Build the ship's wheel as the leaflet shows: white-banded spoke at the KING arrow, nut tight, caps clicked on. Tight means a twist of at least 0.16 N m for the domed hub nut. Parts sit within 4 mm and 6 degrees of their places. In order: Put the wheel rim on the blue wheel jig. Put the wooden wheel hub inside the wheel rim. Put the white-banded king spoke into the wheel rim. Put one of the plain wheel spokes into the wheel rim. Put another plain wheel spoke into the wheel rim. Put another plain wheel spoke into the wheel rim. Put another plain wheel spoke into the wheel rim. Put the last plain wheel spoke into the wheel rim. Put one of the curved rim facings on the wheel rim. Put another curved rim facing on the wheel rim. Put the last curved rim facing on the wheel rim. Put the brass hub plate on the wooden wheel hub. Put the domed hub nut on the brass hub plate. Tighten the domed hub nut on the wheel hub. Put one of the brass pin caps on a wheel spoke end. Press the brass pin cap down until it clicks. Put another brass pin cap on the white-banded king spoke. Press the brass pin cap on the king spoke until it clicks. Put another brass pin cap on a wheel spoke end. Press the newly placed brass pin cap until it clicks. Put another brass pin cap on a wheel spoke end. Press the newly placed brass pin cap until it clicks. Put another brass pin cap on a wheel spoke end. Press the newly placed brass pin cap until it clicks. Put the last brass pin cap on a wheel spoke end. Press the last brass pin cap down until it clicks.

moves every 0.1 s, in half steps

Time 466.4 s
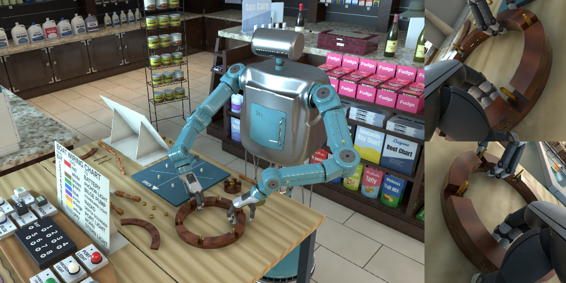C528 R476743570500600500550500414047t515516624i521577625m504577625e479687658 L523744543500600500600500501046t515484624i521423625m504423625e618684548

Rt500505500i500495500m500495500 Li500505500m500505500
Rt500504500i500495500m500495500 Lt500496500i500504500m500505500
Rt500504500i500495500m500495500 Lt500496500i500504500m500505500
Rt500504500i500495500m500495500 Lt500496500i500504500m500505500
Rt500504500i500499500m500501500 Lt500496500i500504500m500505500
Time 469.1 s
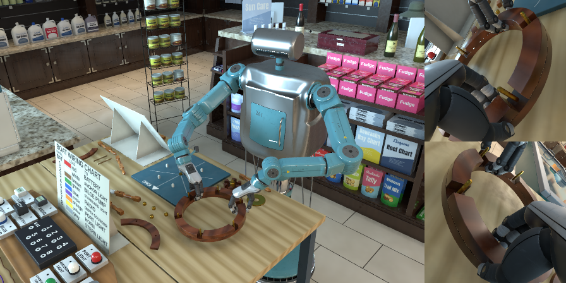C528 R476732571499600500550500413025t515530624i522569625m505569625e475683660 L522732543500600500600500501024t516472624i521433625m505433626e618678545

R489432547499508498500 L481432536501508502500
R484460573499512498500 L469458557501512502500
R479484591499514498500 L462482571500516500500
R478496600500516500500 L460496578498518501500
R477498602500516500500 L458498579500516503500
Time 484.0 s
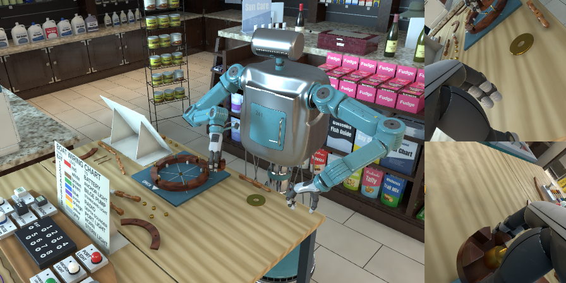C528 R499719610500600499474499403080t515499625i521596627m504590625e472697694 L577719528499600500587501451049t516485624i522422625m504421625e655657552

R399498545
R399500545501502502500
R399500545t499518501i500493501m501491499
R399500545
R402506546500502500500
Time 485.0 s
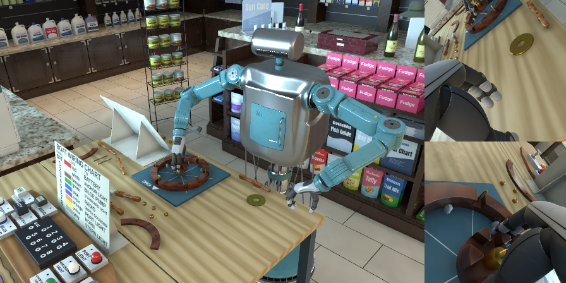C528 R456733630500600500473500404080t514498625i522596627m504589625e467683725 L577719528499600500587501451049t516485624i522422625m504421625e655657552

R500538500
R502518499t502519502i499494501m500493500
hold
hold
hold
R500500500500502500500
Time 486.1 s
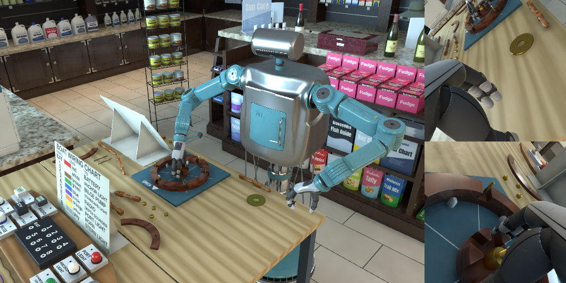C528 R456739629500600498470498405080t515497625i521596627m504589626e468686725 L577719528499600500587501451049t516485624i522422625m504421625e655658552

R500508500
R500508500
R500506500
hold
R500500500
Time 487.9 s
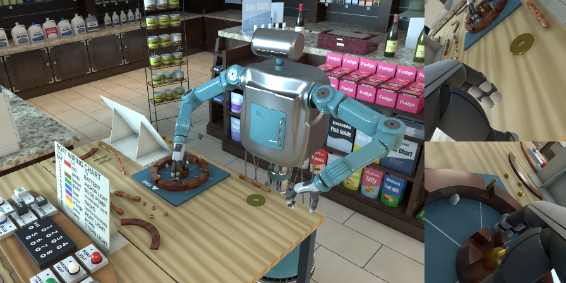C528 R456741629500600498470498405096t515489623i521605625m504604625e469686725 L577719528499600500587501451049t516485624i522422625m504421625e655658552

hold
Ri499500500
R500498500i500501499
R500492500
R500474500
R500454500
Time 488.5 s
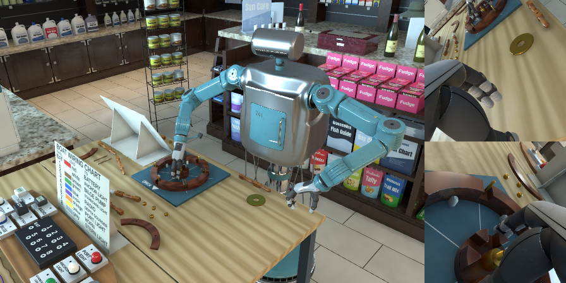C528 R456738629500600498470498405096t515490624i521600626m504604625e468686725 L577719528499600500587501451049t516485624i522422625m504421625e655658552

R500436500
R500428500
R500440500
R500462500
R500482500
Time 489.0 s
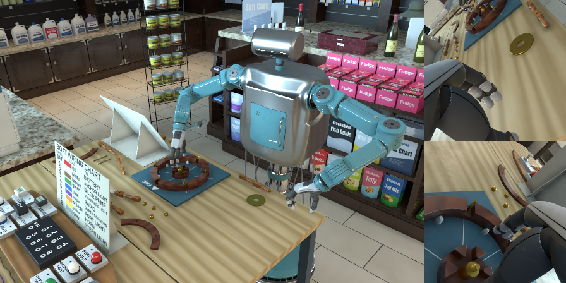C528 R456723629500600498470498405096t515490624i521599626m504604625e465680725 L577719528499600500587501451049t516485624i522422625m504421625e655658552

hold
hold
hold
B501501505
B505504518
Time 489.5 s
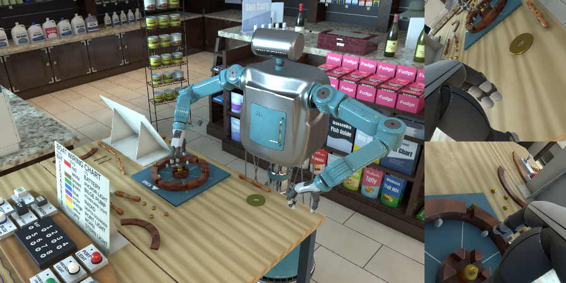C528 R457723627500600498471498404096t515490624i521599626m504604625e465680725 L579719528499600499588501452049t516485624i522422625m504421625e656658552

B509509535
B512513550
R502500496500500500500 B515515559
B516516563
B516516563
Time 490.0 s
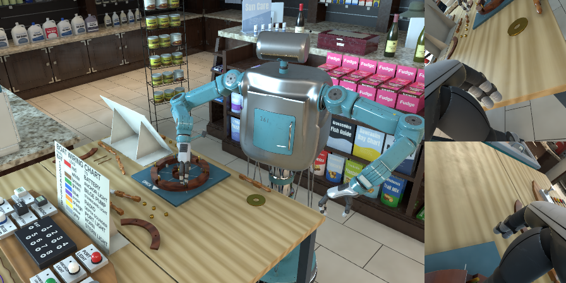C528 R468723591501600498491498400096t515490624i521599626m504604625e456680692 L608719519499600499596501471049t516485624i522422625m504421625e676658558

B514514557
B511511545
B507508529
B503503513
hold
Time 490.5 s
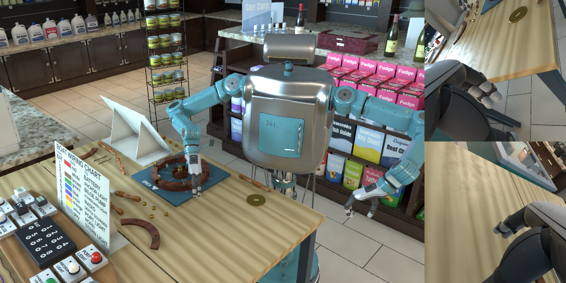C528 R479723572501600498504498400096t515490624i521599626m504604625e454680666 L626719518499600499599501483049t516485624i522422625m504421625e691658566

hold
R498500501
hold
hold
hold
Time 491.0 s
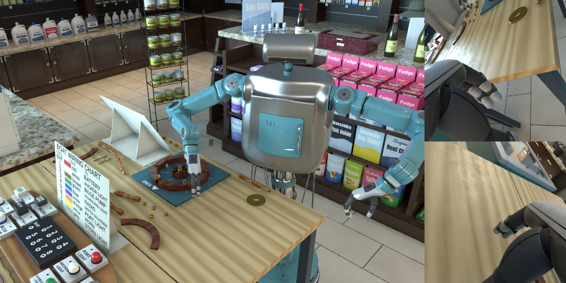C528 R478723572501600498504498400096t515490624i521599626m504604625e454680666 L626719518499600499599501483049t516485624i522422625m504421625e691658566

R487488504500502500500t500504501i500503499m500497500
R469476507500506500500t500510501i500497499m500492500
R437480514500512500500t500513500i500493499m500487500
R408490520500518500500t500511500i500492499m500487500
R392496523502520499500t500510499i500491499m500488500
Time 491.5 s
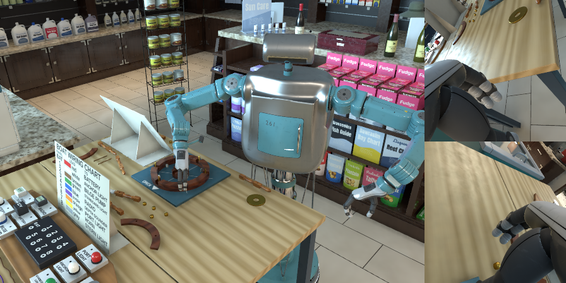C528 R463719576501600498493498400072t515504624i521591625m504589625e452674671 L626719518499600499599501483049t516485624i522422625m504421625e691658566

R390498523502520499500t500512500i500489500m500488500
R390500523501520502500t500513500i500488500m500488500
R390500523501520502500t500512500i500488500m500488500
R391500525501520502500t500510500i500488500m500490500
R392500523501520502500t500503500i500495500m500495500
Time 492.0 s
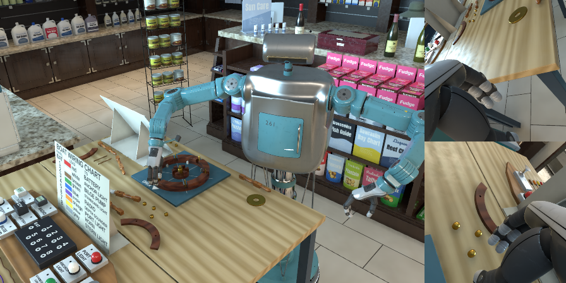C528 R434719582500600499476499403036t515521624i521573625m504571625e451668677 L626719518499600499599501483049t516485624i522422625m504421625e691658566

R392500523501522502500t500502500i500496500m500497500
R392502523500522500500t500499500i500499500m501500500
R392508523502520499500t500505499i500495499m500498499
R398518523502518501500t500502500i500499500m500499500
R423540516501514502500t500504500i500498500m500499500
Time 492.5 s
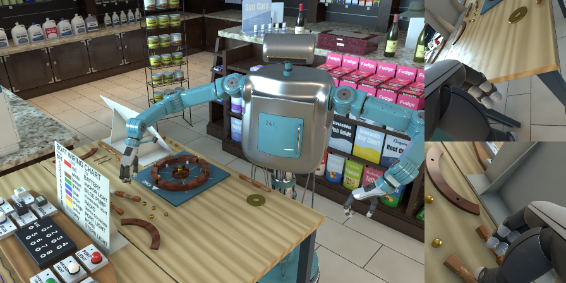C528 R406722588501600500459500409031t515524624i521569625m504569625e451669673 L626719518499600499599501483049t516485624i522422625m504421625e691658566

R453558509501510502500t501510498i500494499m500497500
R478556504t500499500i500501500m500501500
R492542502t500497501
R500522500
hold
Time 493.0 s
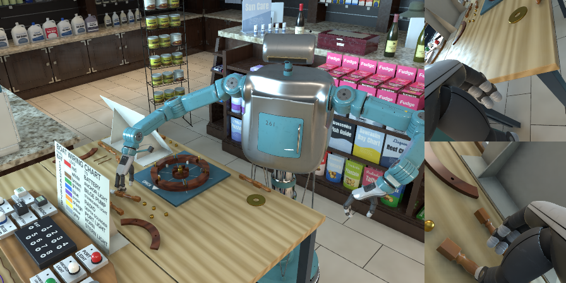C528 R402732589500600500456500410031t515524625i521570625m504570625e452675669 L626719518499600499599501483049t516485624i522422625m504421625e691658566

hold
R500500500
hold
R500510500
R500526500
R500540500
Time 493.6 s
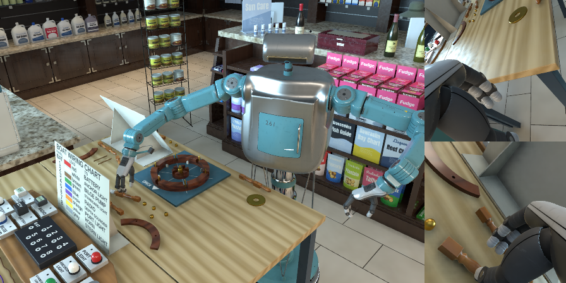C528 R402735589500600500456500410032t515524625i521570625m504570625e453676668 L626719518499600499599501483049t516485624i522422625m504421625e691658566

R500544500
R502542499
R500534500
R500522500
R500510500
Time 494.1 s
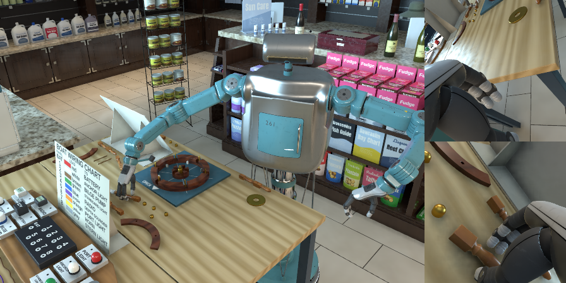C528 R402744589500600500456500410032t515524625i521570625m504570625e454680666 L626719518499600499599501483049t516485624i522422625m504421625e691658566

hold
hold
hold
Rt500507499i500496500m500496500
hold
Rt500506500i500496500m500496500
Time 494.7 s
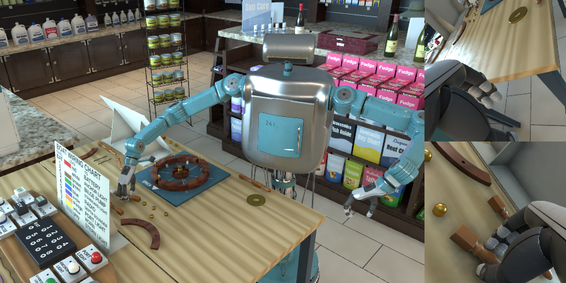C528 R402744589500600500456500410023t515529624i521567625m504567625e454680666 L626719518499600499599501483049t516485624i522422625m504421625e691658566

Rt500503500i500496500m500496500
Rt500503500i500496500m500496500
Rt500504500i500496500m500496500
Ri500496500m500496500
Rt500501500i500495500m500496500
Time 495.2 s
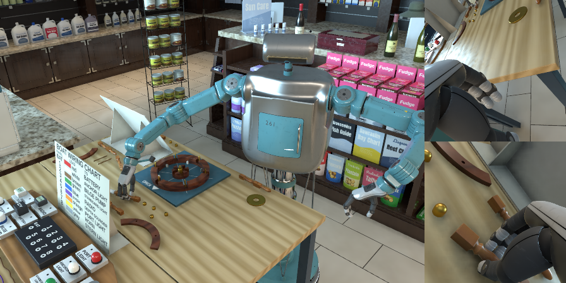C528 R402744589500600500456500410014t516533625i521562626m504562625e454680666 L626719518499600499599501483049t516485624i522422625m504421625e691658566

Ri500499500m500501500
Rt500506498i500498499m500500499
Rt501511497i500496498m500499499
Rt501511497i500494498m500497499
hold
R500498500i500493498m500496499
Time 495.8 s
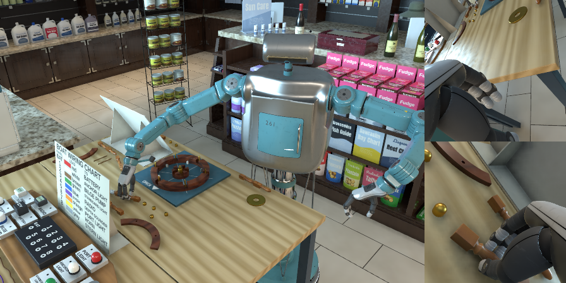C528 R402744589500600500456500410012t516535624i521561625m504562625e454680666 L626719518499600499599501483049t516485624i522422625m504421625e691658566

R500486500
R500472500
R500458500
R498452501
R498460501e491476511
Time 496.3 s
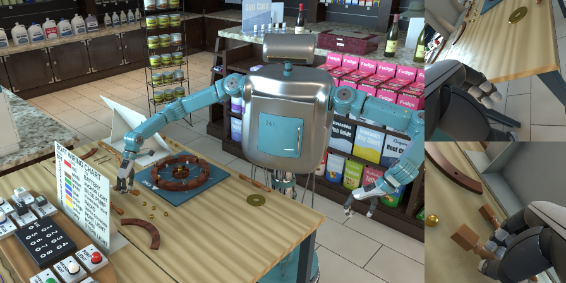C528 R402735589500600500456500410012t516534624i522561625m504561625e453677668 L626719518499600499599501483049t516485624i522422625m504421625e691658566

R500474500
R502488499
hold
hold
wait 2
Re507520496
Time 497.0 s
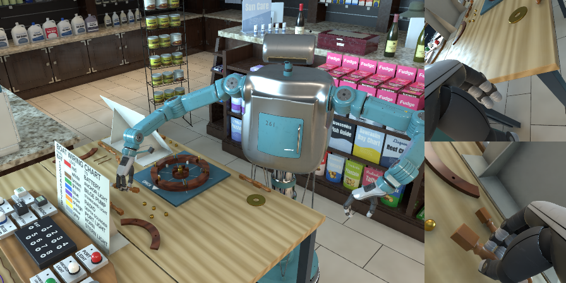C528 R402733589500600500456500410012t516534624i522561625m504561625e452675669 L626719518499600499599501483049t516485624i522422625m504421625e691658566

Re513532494
R500502500e516536491
Re516534489
Re519536488
Re519536486
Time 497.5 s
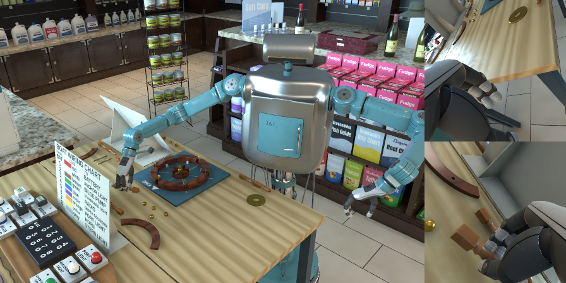C528 R402733589500600500456500410012t516534624i522561625m504561625e456684666 L626719518499600499599501483049t516485624i522422625m504421625e691658566

Re518532484
hold
R500500500
hold
hold
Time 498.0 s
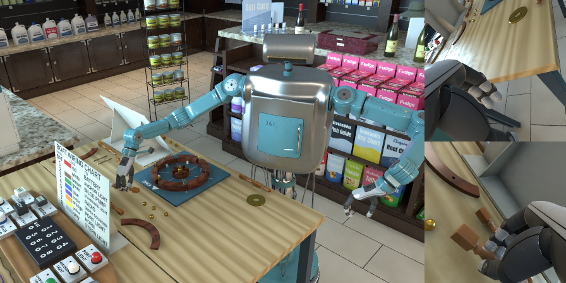C528 R402733589500600500456500410012t516534624i522561625m504561625e458688664 L626719518499600499599501483049t516485624i522422625m504421625e691658566

R500480500
R502458501500498500500
R516440512500486500500
R534436525500470500500
R555452538500452500500
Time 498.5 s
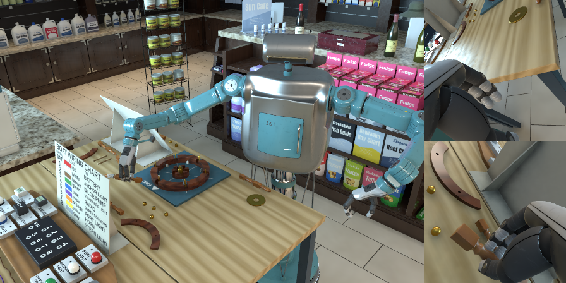C528 R407721592499600500469500405012t516534624i522561625m504561625e456684669 L626719518499600499599501483049t516485624i522422625m504421625e691658566

R568474547499440498500
R573490550499436498500
R573498552499436498500e511500545
R573502552501434498500
R575502551501434498500
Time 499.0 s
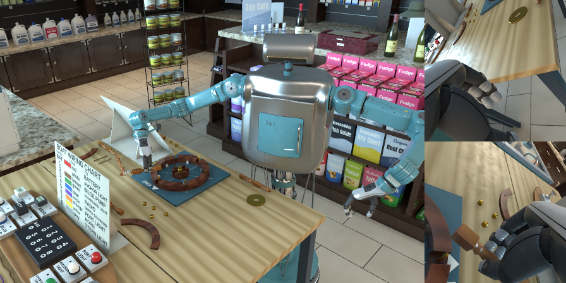C528 R424719604499600500521500402012t516534624i522561625m504561625e458682683 L626719518499600499599501483049t516485624i522422625m504421625e691658566

R573502550499436498500
R573506550499436498500
R565518546501442498500
R552530537501454498500
R531532522501472498500
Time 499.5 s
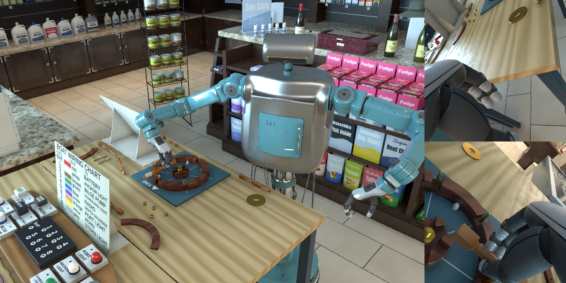C528 R441722616500600499567500425012t516534624i522561625m504561625e461683689 L626719518499600499599501483049t516485624i522422625m504421625e691658566

R513530509
R502518501
hold
hold
hold
R498504501497502503500
